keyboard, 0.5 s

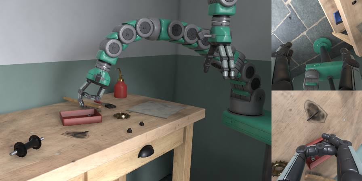R -180 265 1018, -35 93 -15, -93 -36 -10, 0, tips 0 28 104, 12 21 147, -12 21 147. L 273 107 893, 0 100 0, -22 0 98, 126, tips 0 75 145, 12 -74 147, -12 -74 147. Camera 357, 0 20 98, 100 -2 0

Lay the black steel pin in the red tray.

R> a4 r4 s17 k1 e2
